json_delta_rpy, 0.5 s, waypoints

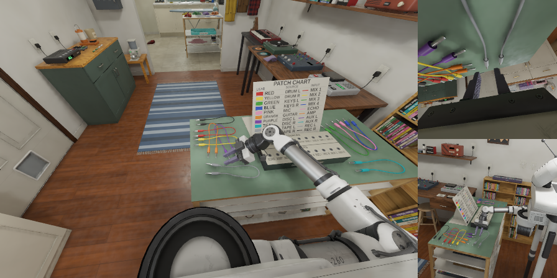R 589 -133 824, 7 72 -69, -99 10 1, 30. Base. Camera 248 -9 1358, 66 -8 -75, -12 -99 0

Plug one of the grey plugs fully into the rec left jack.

{"arm": {"position": {"x": 7.0, "y": 43.9, "z": -45.5}, "rotation": {"roll": 0.0, "pitch": -0.2, "yaw": -7.0}, "grip": 0.24}, "base": {"forward": 0.0, "left": -0.1, "turn_left": 0.0}}
